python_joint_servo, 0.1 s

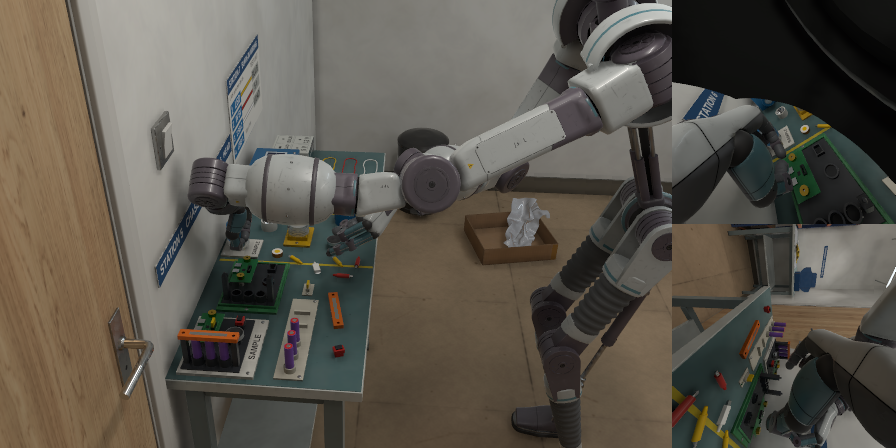R joints 38 4 -49 105 5 -47 -49, 657 243 917, 85 5 -53, 0 99 11, 56, tips 21 7 153, 21 113 155, 8 55 93. L joints 78 18 -20 36 64 -95 -90, 878 269 908, 0 0 -100, 0 100 0, 0, tips 24 -45 133, 27 -71 136, 9 -54 93. Torso joints 517. Base. Camera 504 1614 1807, 10 -85 -52, -99 -11 -1
right.servo_j([0.668, 0.077, -0.862, 1.835, 0.079, -0.818, -0.858])
right.gripper.move(0.056)
right.move_thumb(0.021, 0.007, 0.153)
right.move_index(0.021, 0.113, 0.155)
right.move_middle(0.008, 0.055, 0.093)
left.servo_j([1.358, 0.311, -0.352, 0.636, 1.109, -1.662, -1.565])
left.gripper.move(0.000)
left.move_thumb(0.024, -0.045, 0.133)
left.move_index(0.027, -0.071, 0.136)
left.move_middle(0.009, -0.054, 0.093)
torso.move(0.517)
base.move(0.000, 0.000, 0.000)

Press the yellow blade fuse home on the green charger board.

right.servo_j([0.675, 0.067, -0.864, 1.811, 0.077, -0.807, -0.858])
right.gripper.move(0.043)
right.move_thumb(0.021, 0.018, 0.153)
right.move_index(0.021, 0.103, 0.155)
left.move_index(0.027, -0.072, 0.136)
